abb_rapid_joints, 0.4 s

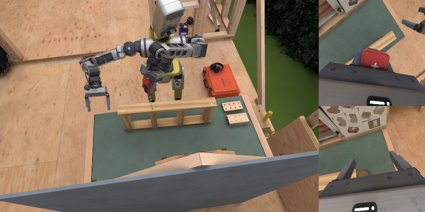R joints 49 76 -17 113 72 -83 27, 483 -399 340, 72 0 -69, 0 -100 0, 100. L joints 126 -6 -80 49 109 -94 15, 468 -110 480, 27 -29 -92, -74 -68 0, 42. Torso joints 467. Base. Camera 1096 -63 1317, -52 0 -85, 7 100 -4
T_ROB_R: MoveAbsJ [48.8,76.1,-16.9,113.1,71.6,-83.0,26.6], vmax, fine, tool0;
T_ROB_R: g_MoveTo 99.8;
T_ROB_L: MoveAbsJ [126.0,-5.8,-80.3,49.4,109.2,-93.6,15.2], vmax, fine, tool0;
T_ROB_L: g_MoveTo 41.8;
Set_torso [467.4];
Set_base [0.0,0.0,0.0];

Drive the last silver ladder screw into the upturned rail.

T_ROB_R: MoveAbsJ [48.7,76.2,-16.9,113.2,71.7,-82.9,26.6], vmax, fine, tool0;
T_ROB_L: MoveAbsJ [123.7,-2.7,-80.7,56.8,108.1,-91.2,18.7], vmax, fine, tool0;
T_ROB_L: g_MoveTo 20.3;
